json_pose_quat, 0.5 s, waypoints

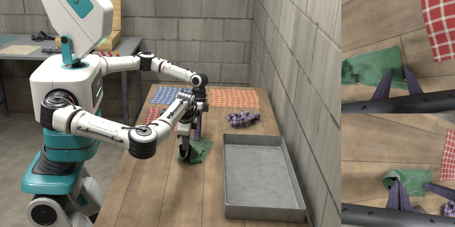R 484 19 77, 4 37 -93, 18 91 37, 2. L 539 196 23, -2 -25 -97, 19 95 -25, 36. Base. Camera 432 -1441 876, -1 91 -41, 100 1 0
{"right": {"position": [0.484, 0.019, 0.077], "rotation": [0.002, 0.090, 0.977, 0.192], "gripper": 0.002}, "left": {"position": [0.539, 0.196, 0.023], "rotation": [0.000, 0.098, 0.987, -0.125], "gripper": 0.036}, "base": [0.000, 0.000, 0.000]}

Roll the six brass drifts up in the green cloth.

{"right": {"gripper": 0.001}, "left": {"position": [0.538, 0.191, 0.023], "rotation": [0.000, 0.098, 0.988, -0.123], "gripper": 0.021}}
